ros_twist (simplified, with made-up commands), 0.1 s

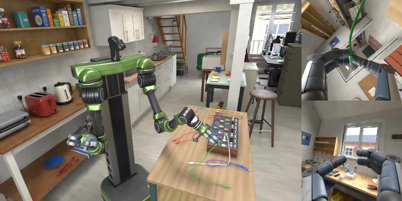R 505 -469 449, 69 -52 50, -68 -70 22, 21, tips 0 -19 129, 12 18 131, -12 18 131. L 792 126 287, 96 -17 -21, -2 74 -67, 2, tips 0 8 125, 12 -12 129, -12 -11 130. Base. Camera 1173 -615 877, -72 57 -39, 64 77 -5

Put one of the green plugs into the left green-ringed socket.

right_twist: {linear: {x: 0.000, y: 0.000, z: 0.000}, angular: {x: 0.00, y: 0.00, z: 0.00}}
right_gripper: {position: 0.021}
right_thumb: {thumb_x: 0.000, thumb_y: 0.000, thumb_z: 0.000}
right_index: {index_x: 0.000, index_y: 0.000, index_z: 0.000}
right_middle: {middle_x: 0.000, middle_y: 0.000, middle_z: 0.000}
left_twist: {linear: {x: -0.012, y: 0.001, z: 0.110}, angular: {x: -0.93, y: -0.45, z: 0.60}}
left_gripper: {position: 0.000}
left_thumb: {thumb_x: 0.000, thumb_y: 0.000, thumb_z: 0.000}
left_index: {index_x: 0.000, index_y: 0.000, index_z: 0.000}
left_middle: {middle_x: 0.000, middle_y: 0.000, middle_z: 0.000}
cmd_vel: {linear: {x: 0.000, y: 0.000}, angular: {z: 0.00}}
